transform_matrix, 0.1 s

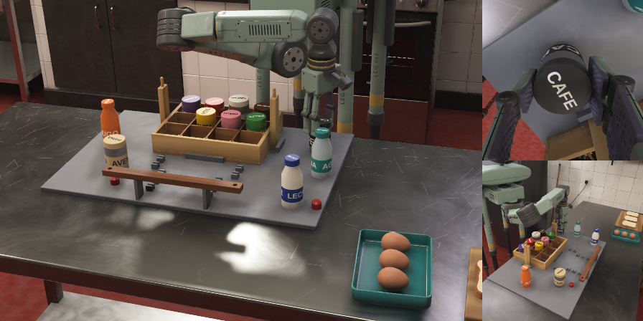R 453 235 965, 0 0 -100, 97 -25 0, 50. Base. Camera 1924 971 1738, -74 -49 -47, -54 84 -3
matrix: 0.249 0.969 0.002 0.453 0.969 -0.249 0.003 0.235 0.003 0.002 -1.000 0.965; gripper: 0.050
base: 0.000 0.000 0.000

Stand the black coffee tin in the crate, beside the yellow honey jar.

matrix: 0.248 0.969 0.002 0.453 0.969 -0.248 0.002 0.235 0.003 0.001 -1.000 0.970; gripper: 0.041
